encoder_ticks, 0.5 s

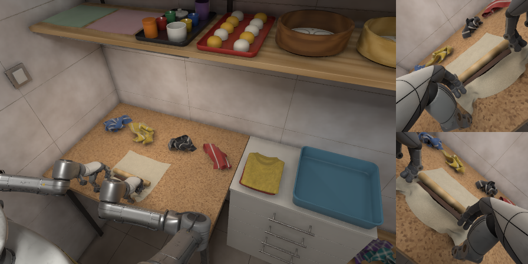R joints 51 11 -81 108 14 -99 93, 491 124 841, -2 0 -100, 100 9 -2, 44, tips 14 20 134, 26 81 135, 7 80 135, -11 43 71. L joints 22 75 -60 131 17 -57 74, 495 318 842, -2 0 -100, -100 9 2, 44, tips 14 -20 134, 25 -81 135, 7 -81 136, -11 -44 71. Torso joints 749. Base. Camera 83 -433 1806, 64 33 -69, 41 -91 -5
2626,2177,1128,3281,2210,924,3111,44,14,20,134,26,81,135,7,80,135,-11,43,71,2293,2896,1370,3540,2238,1396,2896,44,14,-20,134,25,-81,135,7,-81,136,-11,-44,71,749,0,0,2048

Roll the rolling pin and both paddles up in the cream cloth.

2623,2178,1125,3282,2214,910,3134,44,14,21,134,26,81,135,7,81,135,-11,43,71,2284,2898,1373,3539,2235,1382,2913,44,14,-21,134,25,-80,135,7,-81,136,-11,-44,71,748,0,0,2048
